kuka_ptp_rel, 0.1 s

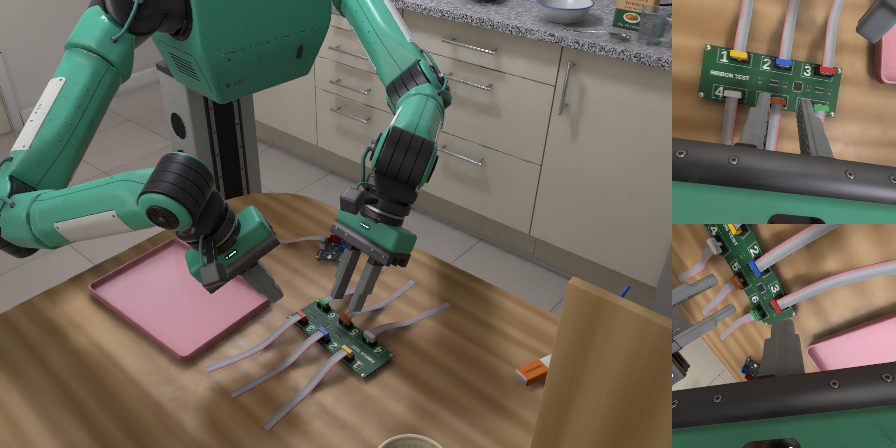R joints 31 51 -17 103 -101 92 49, 586 -349 922, 19 45 -87, -32 -81 -49, 0. L joints 64 -16 -55 52 -119 78 -37, 648 -266 903, 0 -50 -87, -100 1 0, 27. Torso joints 618. Camera 1171 -743 1502, -62 55 -56, 67 74 -2

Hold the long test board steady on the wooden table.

R: PTP_REL {A1 0.00, A2 0.00, A3 -0.01, A4 -0.05, A5 0.00, A6 -0.01, A7 -0.04}
R: GRIP(0.2)
